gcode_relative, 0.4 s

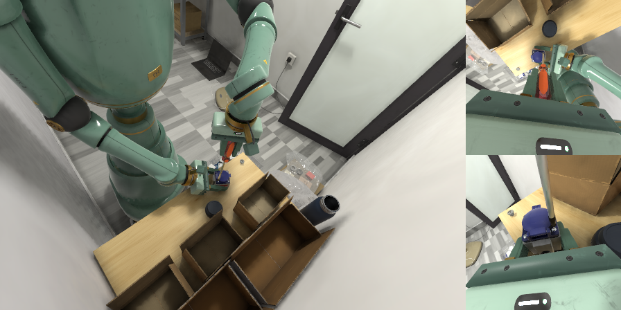R 441 -53 767, 74 53 -41, 57 -82 -1, 51. L 435 -84 999, -1 -1 -100, -88 -47 1, 23. Base. Camera 504 -407 1461, -9 57 -82, 88 43 20

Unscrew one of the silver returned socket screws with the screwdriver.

T1 G91 G1 X0.0 Y0.0 Z0.0 A0.0 B0.0 C0.0 S41.6
T2 G91 G1 X-2.6 Y-0.4 Z-0.1 A0.1 B-0.2 C-51.0 S0.0
